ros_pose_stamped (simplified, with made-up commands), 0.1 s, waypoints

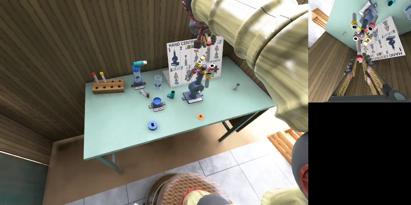R 647 92 409, 61 -34 -72, 25 94 -23, 19. Base. Camera 46 209 717, 57 13 -81, 22 -98 0
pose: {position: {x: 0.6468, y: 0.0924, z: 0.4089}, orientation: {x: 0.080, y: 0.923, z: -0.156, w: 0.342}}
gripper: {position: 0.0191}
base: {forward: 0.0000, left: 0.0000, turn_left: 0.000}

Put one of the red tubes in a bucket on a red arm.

pose: {position: {x: 0.6555, y: 0.0768, z: 0.3985}, orientation: {x: 0.070, y: 0.925, z: -0.154, w: 0.339}}
gripper: {position: 0.0135}
base: {forward: 0.0000, left: -0.0003, turn_left: 0.000}
